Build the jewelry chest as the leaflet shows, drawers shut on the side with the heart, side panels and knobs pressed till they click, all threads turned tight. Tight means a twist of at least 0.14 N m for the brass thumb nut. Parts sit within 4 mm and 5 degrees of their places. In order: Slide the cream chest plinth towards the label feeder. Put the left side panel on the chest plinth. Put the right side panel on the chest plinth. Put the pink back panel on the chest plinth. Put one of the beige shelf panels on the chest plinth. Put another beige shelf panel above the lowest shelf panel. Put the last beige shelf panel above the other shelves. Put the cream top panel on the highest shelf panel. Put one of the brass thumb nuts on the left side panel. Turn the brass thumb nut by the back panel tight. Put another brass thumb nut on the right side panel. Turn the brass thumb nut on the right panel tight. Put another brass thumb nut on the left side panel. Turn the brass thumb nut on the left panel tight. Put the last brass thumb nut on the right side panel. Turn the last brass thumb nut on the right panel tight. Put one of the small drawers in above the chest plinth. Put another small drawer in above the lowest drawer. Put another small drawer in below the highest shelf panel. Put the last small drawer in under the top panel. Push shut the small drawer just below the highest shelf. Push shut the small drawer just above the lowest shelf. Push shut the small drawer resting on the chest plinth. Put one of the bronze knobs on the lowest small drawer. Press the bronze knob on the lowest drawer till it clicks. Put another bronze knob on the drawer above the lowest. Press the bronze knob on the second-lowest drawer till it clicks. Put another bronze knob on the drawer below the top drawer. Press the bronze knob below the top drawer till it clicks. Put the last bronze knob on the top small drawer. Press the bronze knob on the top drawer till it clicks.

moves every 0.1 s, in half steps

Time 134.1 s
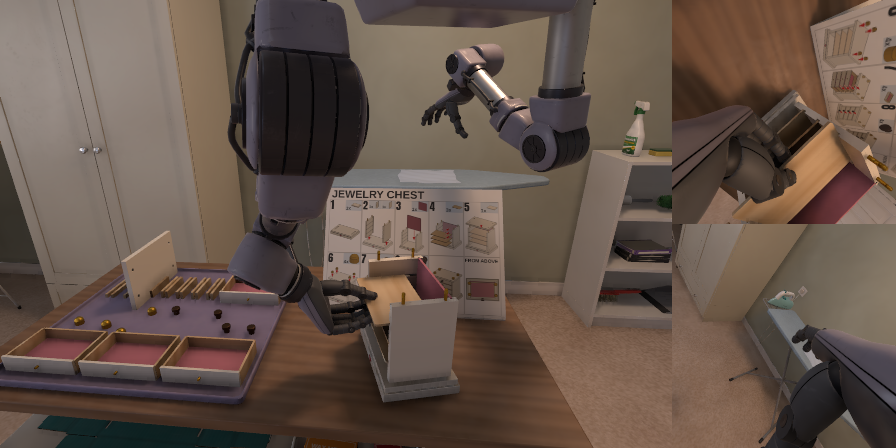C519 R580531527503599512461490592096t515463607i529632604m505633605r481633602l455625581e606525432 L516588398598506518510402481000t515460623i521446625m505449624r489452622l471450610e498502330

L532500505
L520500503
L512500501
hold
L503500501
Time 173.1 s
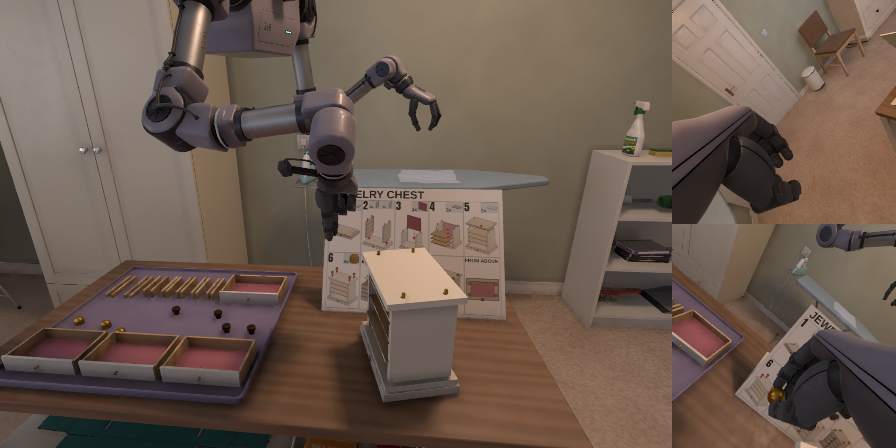C519 R501564427500600501503499600011t514531625i522559626m505555626r488543556l472540551e428511433 L576531572512599503408510538025t515473624i522433625m505434625r487433622l468432610e480525596

R606476486l500500499
R608478485499498498500t501513496i499492497m500496498
R608484485t502514496m500495498
R606490486497498499500
R603500488498496501500i499491497
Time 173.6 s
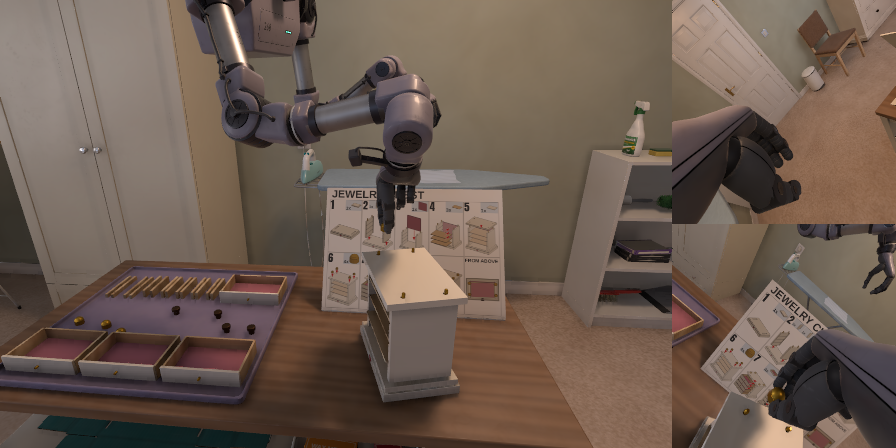C519 R527560423500600501501499600011t515531625i522559625m505555625r488543556l472540551e462512440 L576531572512599503408510538025t515473624i522433625m505434625r487433622l468432610e480525596

R589512488
R557528492
R525540496
R506532499
hold
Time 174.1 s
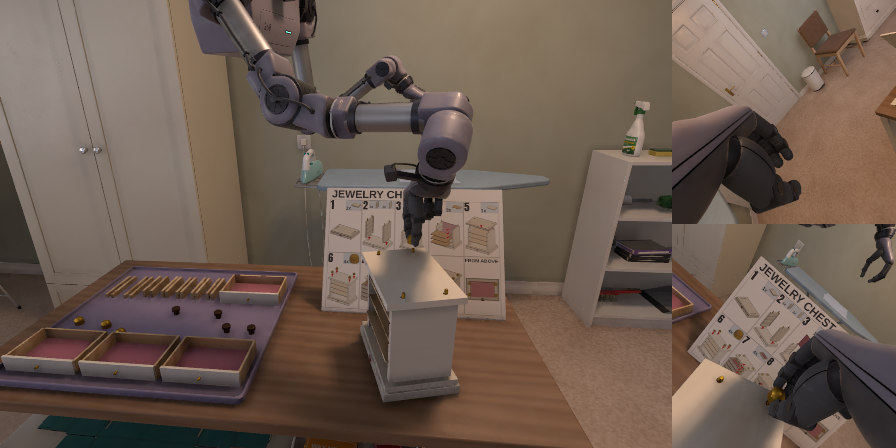C519 R540567422499600501500499600011t515531625i522559625m505555625r488543556l472540551e481505443 L576531572512599503408510538025t515473624i522433625m505434625r487433622l468432610e480525597

Rt501512496i499492497m500496498
R497502499499500498500t501510498i499493498m500497499
hold
hold
R500508500t501510497l500500501
